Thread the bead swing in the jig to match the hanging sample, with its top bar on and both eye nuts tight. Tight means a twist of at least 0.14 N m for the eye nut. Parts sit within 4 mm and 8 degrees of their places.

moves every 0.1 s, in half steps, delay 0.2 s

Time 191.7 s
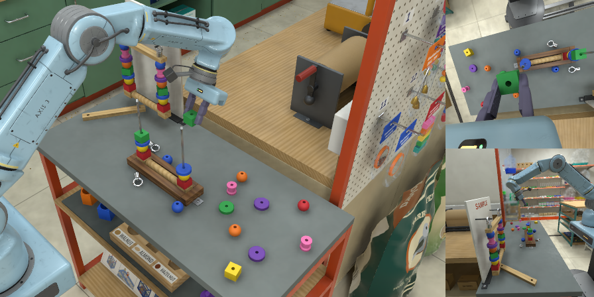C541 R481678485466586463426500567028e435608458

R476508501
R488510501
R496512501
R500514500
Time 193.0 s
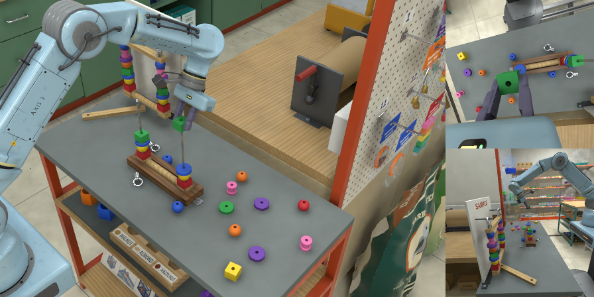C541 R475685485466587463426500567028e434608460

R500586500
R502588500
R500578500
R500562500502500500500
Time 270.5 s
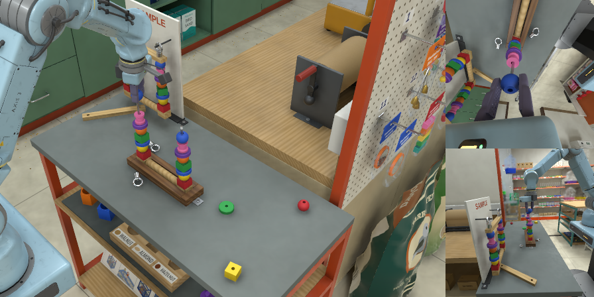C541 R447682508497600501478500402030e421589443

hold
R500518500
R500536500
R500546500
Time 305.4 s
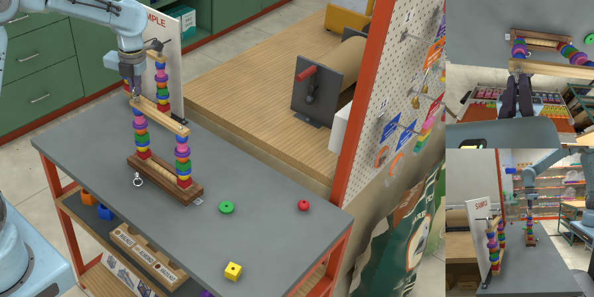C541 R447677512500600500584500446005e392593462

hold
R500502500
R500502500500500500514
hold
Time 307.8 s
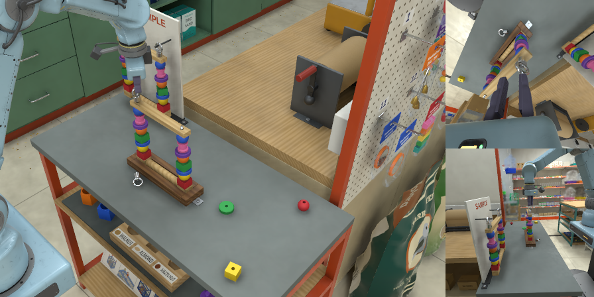C541 R448672511500600500459500591020e408587448

R500500500500396500500
R500500498500394500500
R500500500500394500500
R500500500500394500500
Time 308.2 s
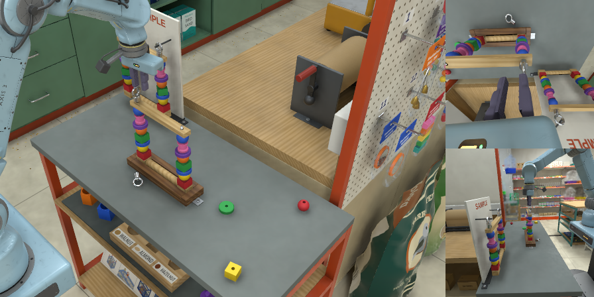C541 R448672511500600500406500534020e412587446

R500500500500394500500
R500500500500394500500
R500500500500392500500
R500500500502392500500
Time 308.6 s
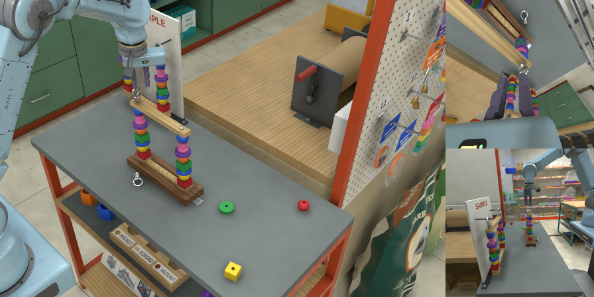C541 R448672511500600499410499457020e417588443

R500500498502394500500
R500500498500394500500
R500500500500394500500
R500500500500394500500
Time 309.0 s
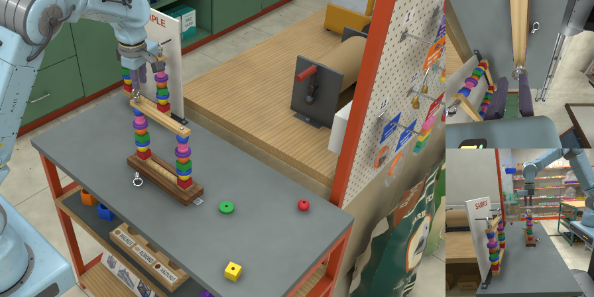C541 R448672510500600500469500405020e421589441

R500500500500394500500
R500500500500394500500
R500504500500400500500e530510487
R500518500500422500500
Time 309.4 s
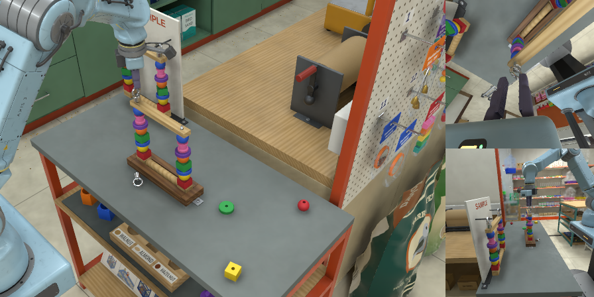C541 R448672511500600500546500411020e426590438

R502532502500450500500
R497526505500476500500
R492514508500500500480
R491504506500544500500
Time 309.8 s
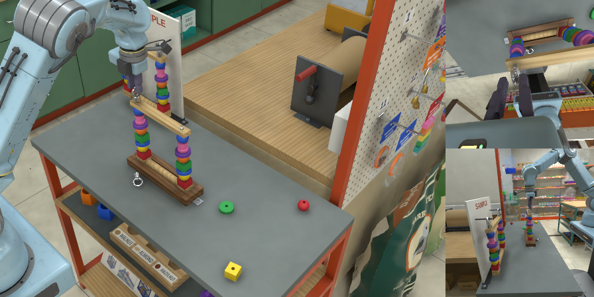C541 R448677511500600500578500438020e431593438

R496502501500584500500
R496500499500602500500
R496500499500604500500
R496500501500604500500
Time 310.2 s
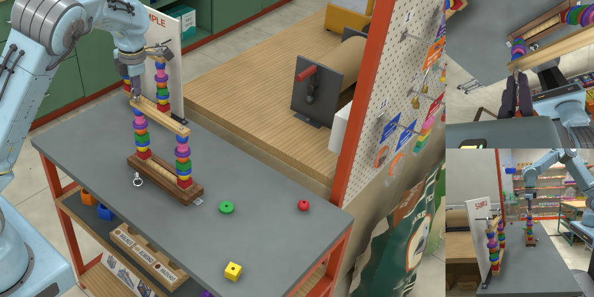C541 R447678511500600500538500407006e427591440

R496500501500606500500
R494500501500606500500
R494500501500604500500
R497500503500604500500
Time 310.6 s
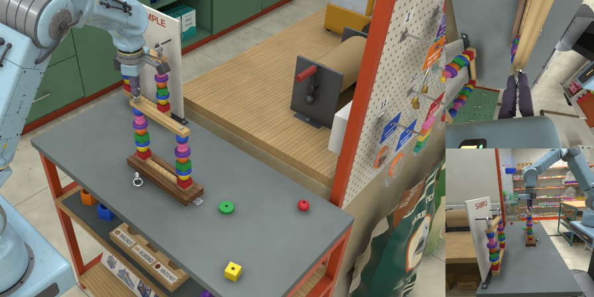C541 R446678511500600500461500408005e422590443

R497500503500604500500
R497500503500604500500
R497500503502606500500
R499500504500604500500
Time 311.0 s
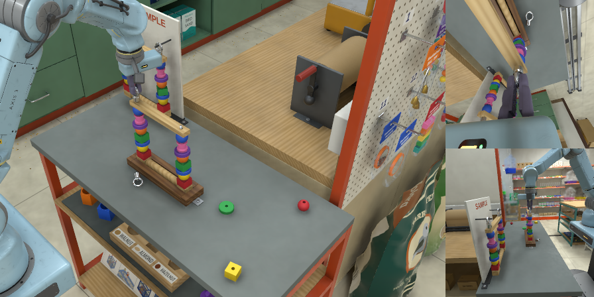C541 R446678512500600500407500463005e417589446

R499500504500604502500
R501500504500604502500
R501500504500606500500
R501500504500604500500
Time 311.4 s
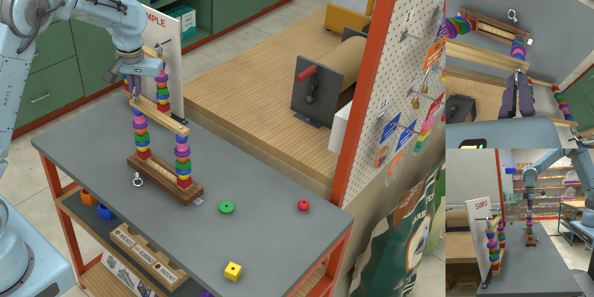C541 R446678512500600500408500539005e412589448

R500500502500606500500
R502500502500604500500
R502500502500604502500
R502500502500604502500
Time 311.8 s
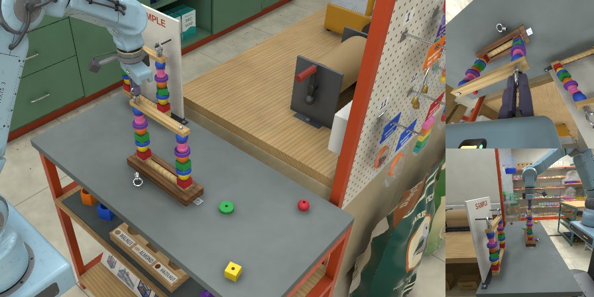C541 R446678513500600500462500593005e407589451

R502500500500604500500
R502500500500604500500
R502500500500606502500
R502500500500604502500
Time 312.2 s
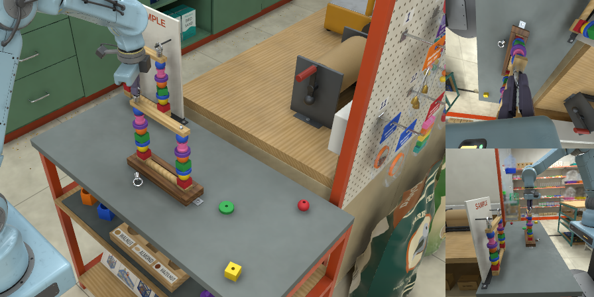C541 R447678513501600500539500592005e403589455

R500500498500604502500
R500502498500604502500
R500502498500604500500
R500502498500604500500
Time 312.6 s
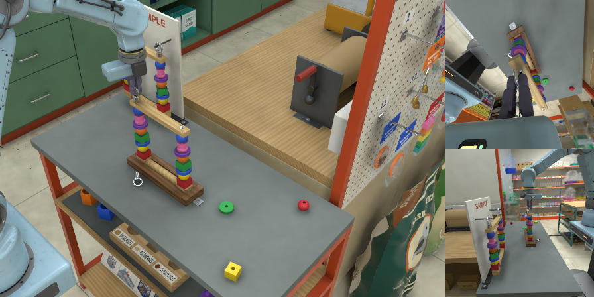C541 R447678512500600500593500538005e398591458

R499502496500604500500
R499502496500606500500
R498502498500598500500
R498502498500560500500
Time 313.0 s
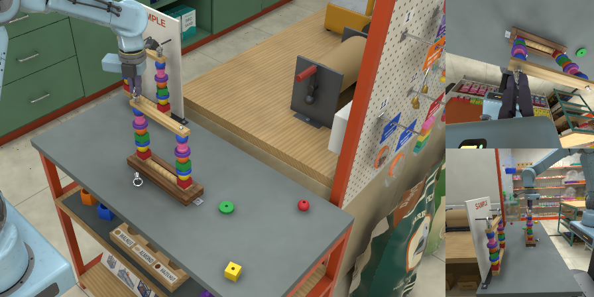C541 R447678512500600500592500461005e392593463

hold
hold
hold
R498502500500500500514
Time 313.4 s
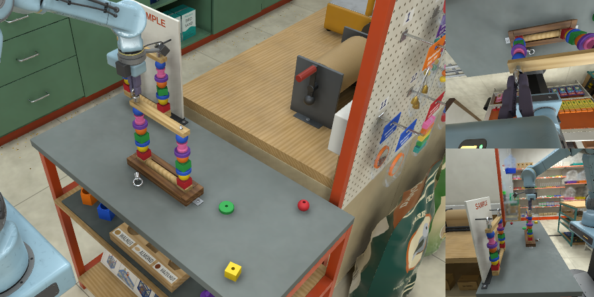C541 R447678511500600500578500438005e389594464

hold
hold
R500500502
R502496500500498500500
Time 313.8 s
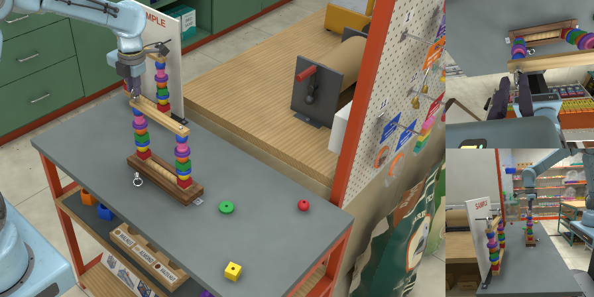C541 R447678511500600500578500438020e389594464

R505478497500484500500
R509462496500466500500
R507472496500434500500
R504490499498408500500
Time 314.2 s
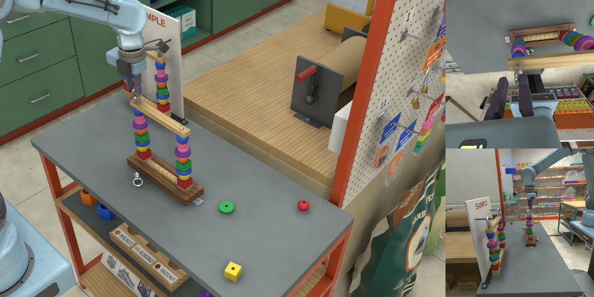C541 R448674511500600500585500448020e390592462

R500500500498396500500
R500500500500394500500
R500500498500394500500
R500500500500394500500
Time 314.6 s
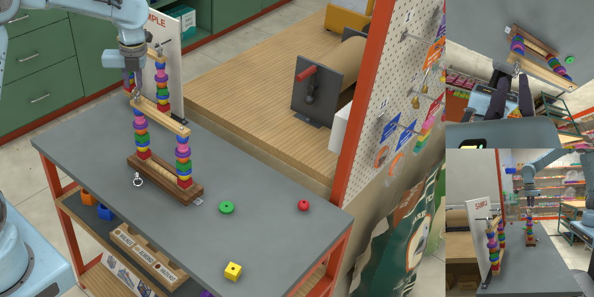C541 R448673511500600500598500519020e396590457

R500500500500394500500
R500500500500394500500
R500500500500394500500
R500500500500394500500
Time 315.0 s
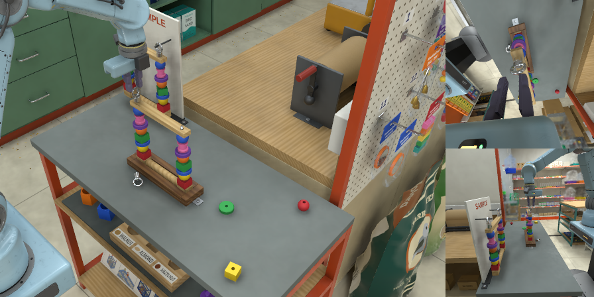C541 R448673511500600500555500584020e401588453

R500500498500394500500
R500500500500394500500
R500500500500394500500
R500500500500392500500
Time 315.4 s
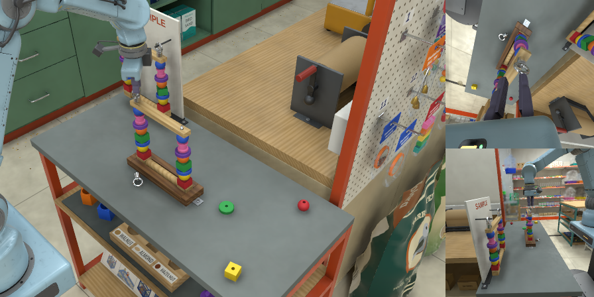C541 R448673511500600500479500598020e406587450

R500500500500394498500
R500500500500394498500
R500500500500394500500
R500500498500394500500
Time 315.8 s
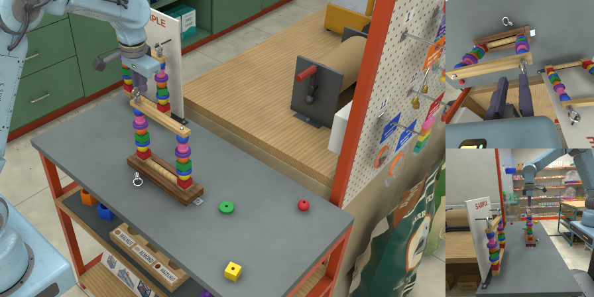C541 R448673511500600500415500552020e410587447

R500500498500394500500
R498500500500394500500
R500500500500394500500
R500500500500394500500
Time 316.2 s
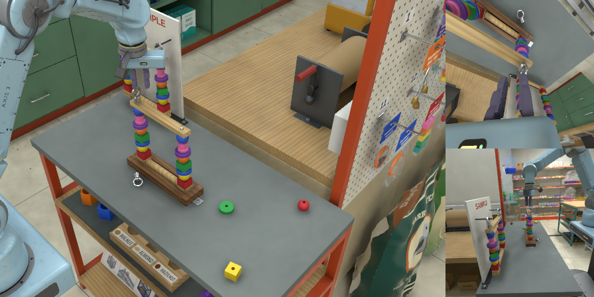C541 R448673511500600500406500466020e415588444

R500500498500394500500
R500500500500392500500
R500500500500394500500
R500500500500394500500
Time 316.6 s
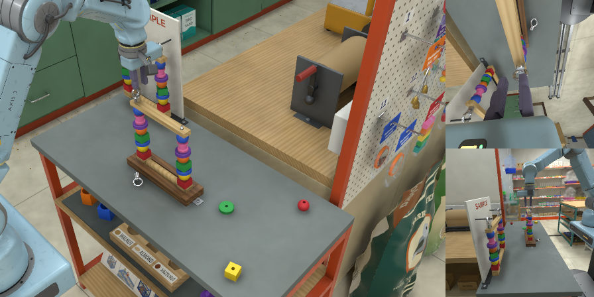C541 R448673510500600500451500413020e419588442

R500500500500394500500
R500500500500394500500
R500500498500394500500
R500504498500398500500
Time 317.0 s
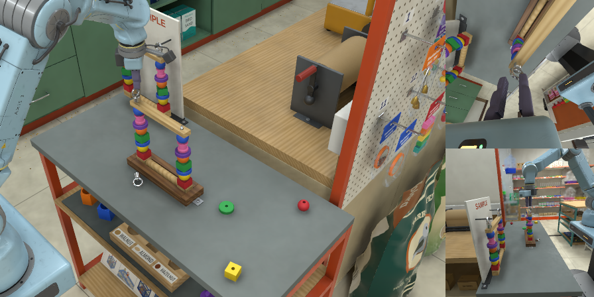C541 R448673511500600500528500404020e424589439

R502518500500422500500
R501532504500452500500
R497526507500476500500
R492512508500500500480
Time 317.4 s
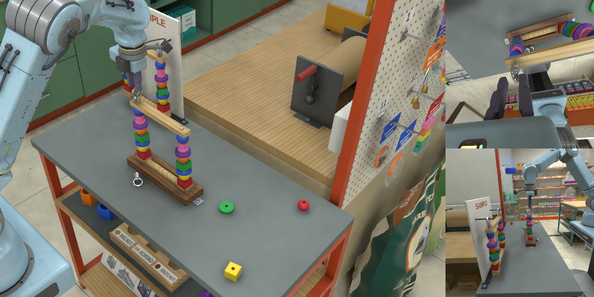C541 R448676511500600500576500435020e429591438

R493504504500544500500
R496502501500584502500
R496502499500602502500
R496502499500604500500
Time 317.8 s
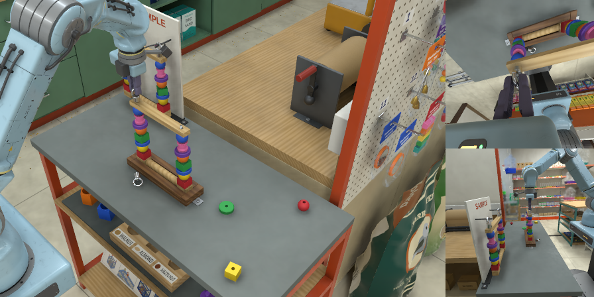C541 R447678511500600500555500417006e427591440

R494502501500606500500
R494502501500604500500
R496502501500604500500
R496502501500604500500
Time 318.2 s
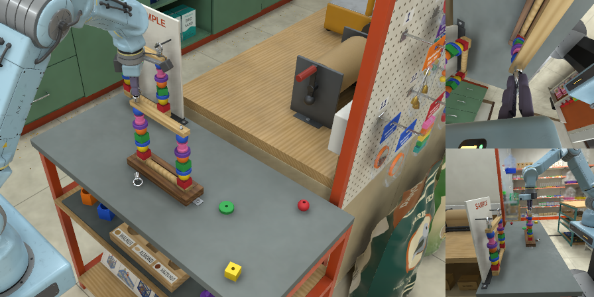C541 R446678511500600500480500402005e422590443

R497502503500604500500
R497502503500606500500
R497502503500606502500
R497502503500604502500
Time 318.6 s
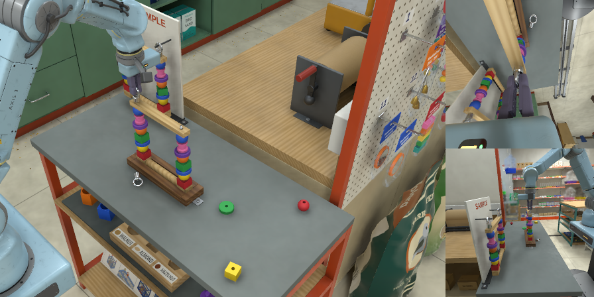C541 R446678512500600500416500445005e416589445

R497502505500604500500
R497502505500606500500
R499502504500604500500
R501502504500602502500
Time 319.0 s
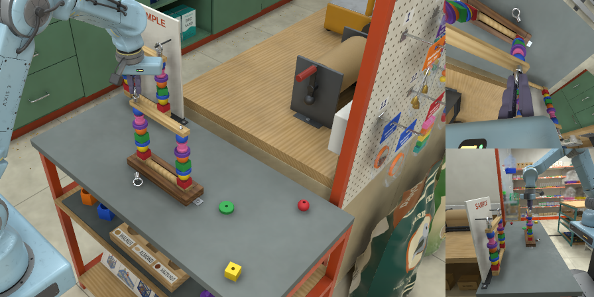C541 R446678512500600500405500530005e412588448

R501502504500604502500
R501502504500604500500
R500502502500604500500
R502502502500604502500
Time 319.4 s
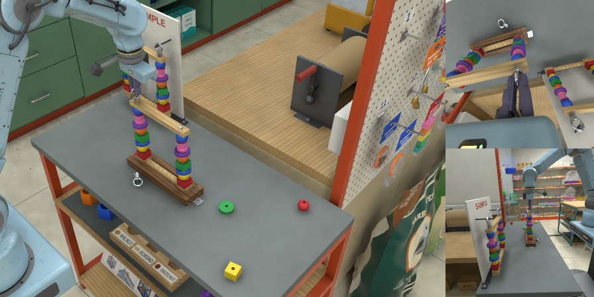C541 R446678513500600500445500584005e407589452

R502502502500604502500
R502502502500604502500
R500502500500606502500
R502502500500604502500
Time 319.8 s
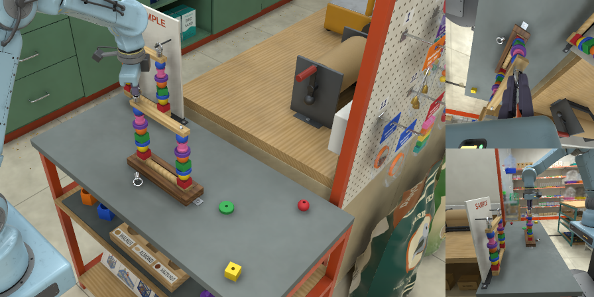C541 R447678513500600500530500595005e403590455

R502502500500604502500
R500502498500604502500
R500502498500604500500
R500502498500604500500
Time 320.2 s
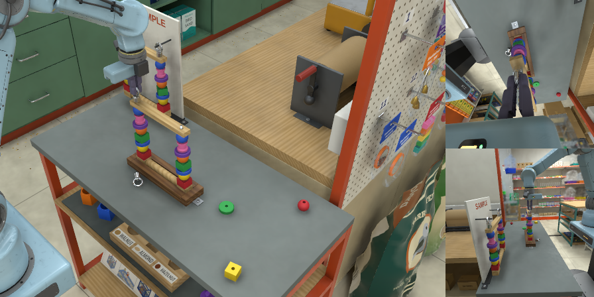C541 R447678512500600500584500555005e398591459

R500502498500604500500
R499504496500604500500
R499504496500604500500
R498504498500598502500
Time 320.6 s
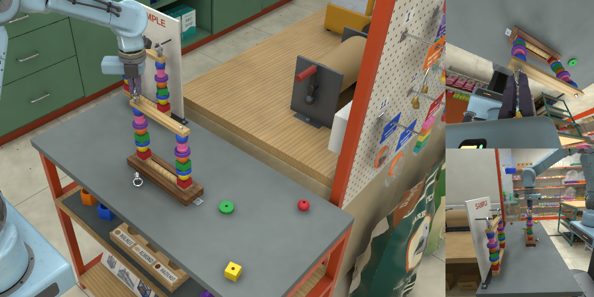C541 R447678512500600500598500480005e391593463

R498502500500560502500
hold
hold
R498502500498500500500
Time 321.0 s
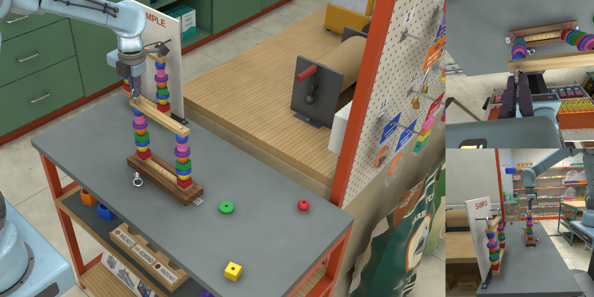C541 R447678512500600500578500438005e388595466

hold
R500502500500500500500
hold
hold
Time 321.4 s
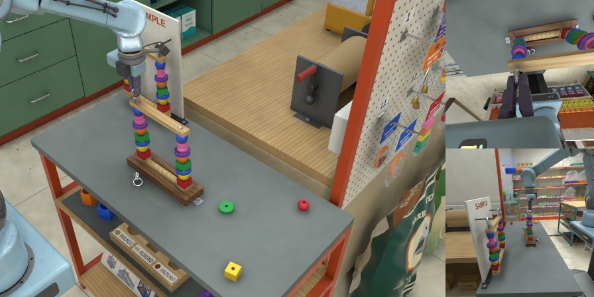C541 R447678512500600500578500438005e388595466

hold
R498502500500500500514
hold
hold
hold
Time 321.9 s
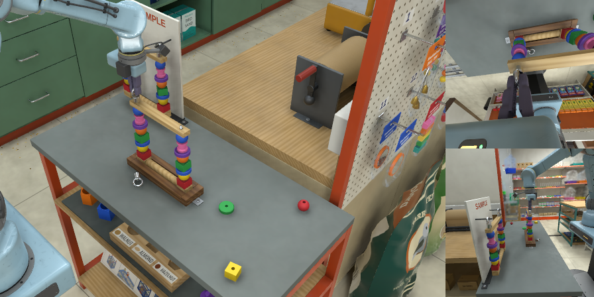C541 R447678511500600500578500437011e388595466

R504490499500492500500
R507470496500476500500
R509466496500450500500
R505480497500420500500
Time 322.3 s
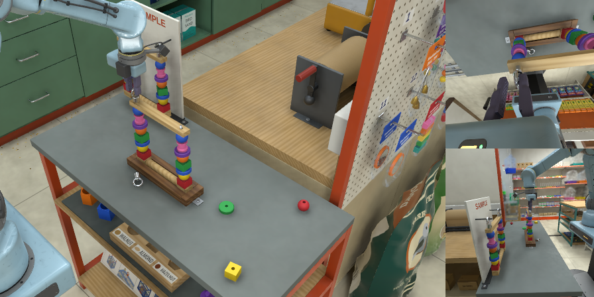C541 R448677511500600500581500441020e389594464

R502496500500400500500
R500498500500396500500
R500500498500394500500
R500500500500394500500
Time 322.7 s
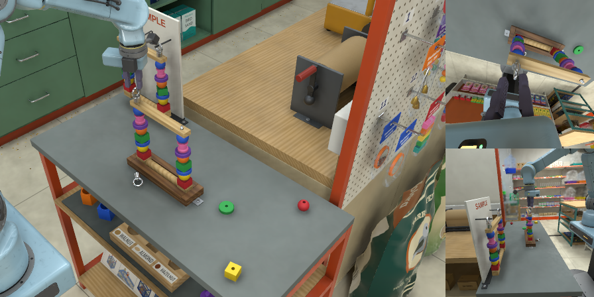C541 R448673511500600500600500499020e394590459

R500500500500394500500
R500500500500394500500
R500500500500394500500
R500500500500394500500
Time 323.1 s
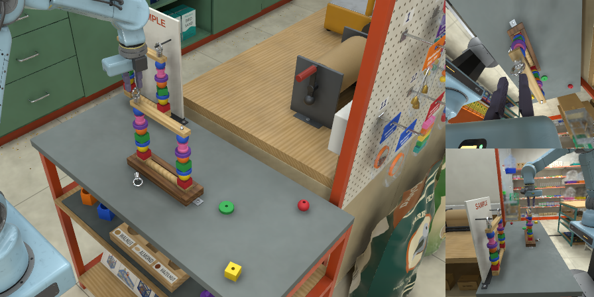C541 R448673511500600500570500571020e400589454

R500500500500394500500
R500500500500396500500
R500500500500394500500
R500500500500394498500
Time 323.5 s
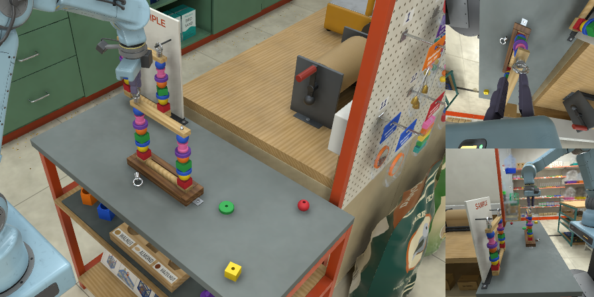C541 R448673511499600500498500600020e405588451

R500500500500394498500
R500500498500394500500
R500500498500394500500
R500500500500394500500
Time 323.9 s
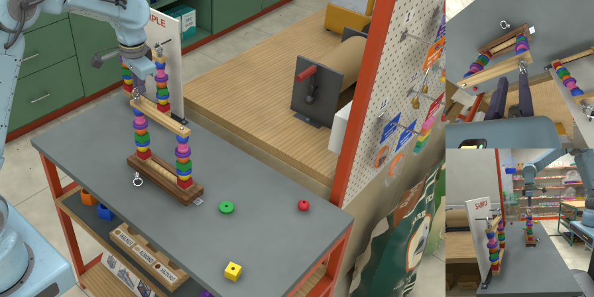C541 R448673511500600500427500568020e409587448

R500500500500394500500
R500500500500394500500
R500500498500394500500
R500500500500394500500
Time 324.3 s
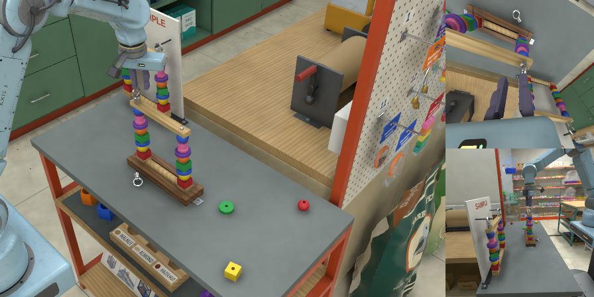C541 R448673511500600500400500495020e414587445

R500500500500394500500
R500500500500394500500
R500500498500394500500
R500500498500394500500
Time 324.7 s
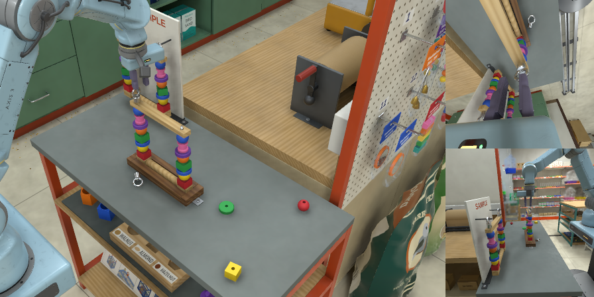C541 R448673511500600500434500424020e418588443

R500500500500394500500
R500500500500394500500
R500500500500394500500
R500500500500394500500
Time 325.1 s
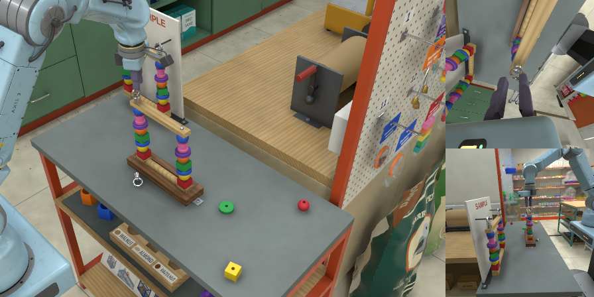C541 R448673510500600500508500400020e423589440

R502510500500410500500
R502526502500438500500
R499532504500464500500
R493520508
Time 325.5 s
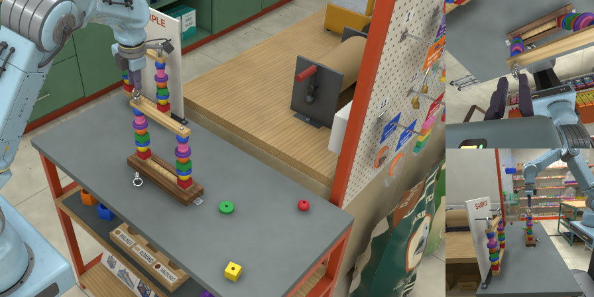C541 R448674510500600500571500430020e428591439

R491508506500520500480
R494504501500566502500
R496502499500594502500
R496500499500604500500
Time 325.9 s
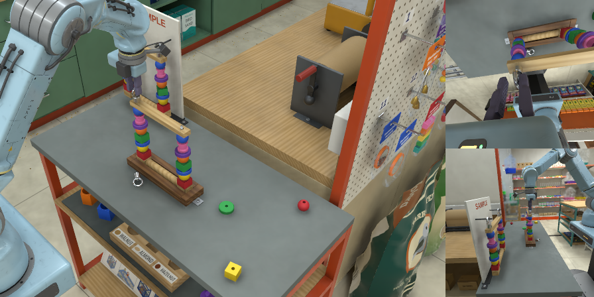C541 R447678511500600500570500428018e427591441

R496500501500604500500
R496500501500604500500
R496500501500604500500
R494500501500604500500
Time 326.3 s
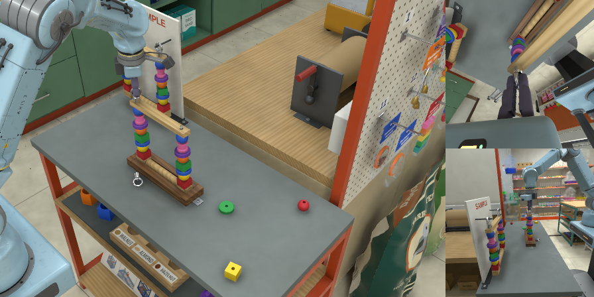C541 R447678511500600500500500400005e422590443

R496500501500604500500
R497500503500604500500
R497500503500604500500
R497500503500604500500
